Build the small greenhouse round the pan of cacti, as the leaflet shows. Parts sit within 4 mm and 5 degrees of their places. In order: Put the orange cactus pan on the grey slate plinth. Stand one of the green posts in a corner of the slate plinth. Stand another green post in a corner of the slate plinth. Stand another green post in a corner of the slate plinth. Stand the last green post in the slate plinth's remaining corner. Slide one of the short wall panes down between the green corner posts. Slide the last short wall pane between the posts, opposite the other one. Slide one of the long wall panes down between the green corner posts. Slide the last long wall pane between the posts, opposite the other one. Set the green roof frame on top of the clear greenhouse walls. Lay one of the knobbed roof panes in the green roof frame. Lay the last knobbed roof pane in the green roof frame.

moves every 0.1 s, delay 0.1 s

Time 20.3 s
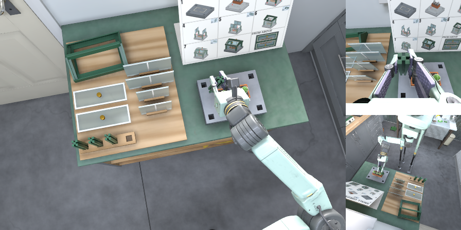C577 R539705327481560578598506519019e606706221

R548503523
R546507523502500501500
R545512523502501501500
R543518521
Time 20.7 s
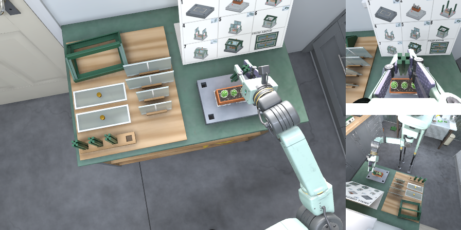C577 R560707337480558579598508519019e608713218

R541525520501501501500
R534529516
R526531513
R517527509501500500500
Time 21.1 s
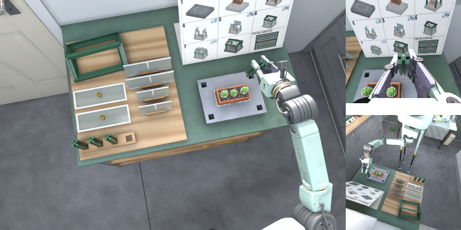C577 R577718345479557579598509519019e608721217

R510519505
R505510502
R501504500
hold
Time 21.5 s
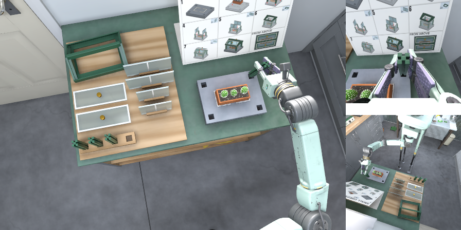C577 R581726347479557580598509519019e608726216

R500499500
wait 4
R500500500
R499502499
R499504499
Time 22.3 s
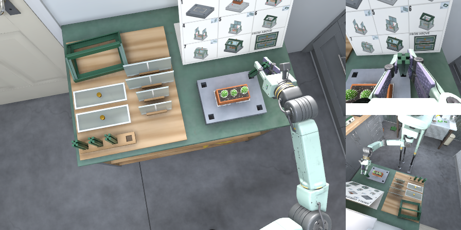C577 R581726347479557580598509519019e608726216

R500505499
R500504500
R501502500
hold
